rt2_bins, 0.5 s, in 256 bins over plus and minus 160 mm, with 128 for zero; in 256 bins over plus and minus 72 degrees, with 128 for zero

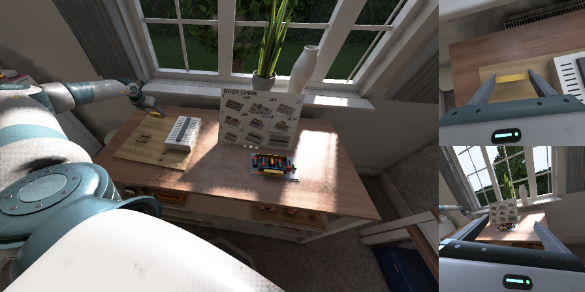R 280 -444 315, 77 63 -7, 57 -73 -38, 128. L 577 753 83, 43 12 -89, 27 -96 0, 89. Base. Head 30 50. Camera 119 39 651, 56 32 -76, 49 -87 0

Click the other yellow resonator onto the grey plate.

0 128 128 128 128 128 128 0 128 125 137 128 128 128 98 128 128 128 128 128
